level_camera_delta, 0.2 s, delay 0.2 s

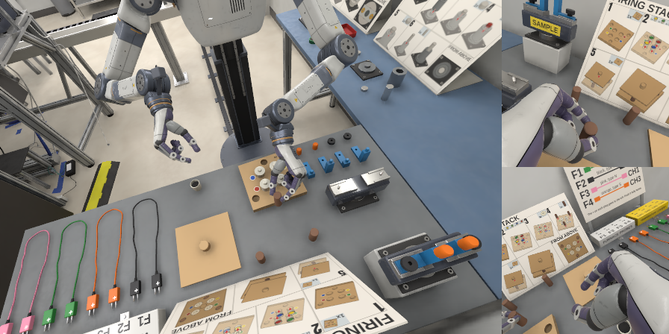R -225 469 355, 71 59 -39, -49 0 -87, 12, tips 15 28 125, 15 66 126, 7 43 74, -10 41 66, -21 39 60. L 1 573 269, -46 64 -61, -80 0 61, 9, tips 15 -30 124, 15 -62 125, 7 -44 67, -9 -41 60, -22 -41 54. Base. Camera 665, -11 84 53, 99 13 0

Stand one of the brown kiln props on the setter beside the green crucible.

R500500500500500500500t500500500i500500500m500500500r500500499l500500500 L553502561500486500491t501495499i501505499m500500500r499499499l500500500
